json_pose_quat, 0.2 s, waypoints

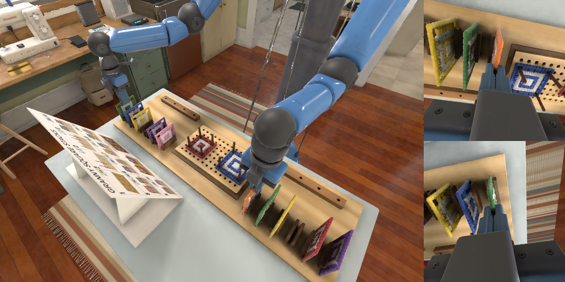R 621 -422 112, 0 0 -100, 0 -100 0, 6. L 620 193 132, 0 0 -100, 0 -100 0, 6. Base. Camera 891 278 634, -48 -43 -77, -64 76 -2
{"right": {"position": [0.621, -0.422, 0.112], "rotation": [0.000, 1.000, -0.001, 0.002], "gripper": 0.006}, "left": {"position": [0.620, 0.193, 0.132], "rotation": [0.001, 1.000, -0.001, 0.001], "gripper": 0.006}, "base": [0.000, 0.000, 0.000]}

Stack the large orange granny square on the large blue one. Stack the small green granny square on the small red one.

{"right": {"position": [0.617, -0.422, 0.141], "rotation": [0.004, 0.999, 0.012, 0.040], "gripper": 0.000}, "left": {"position": [0.614, 0.193, 0.163], "rotation": [-0.005, 0.999, -0.014, 0.040], "gripper": 0.000}}
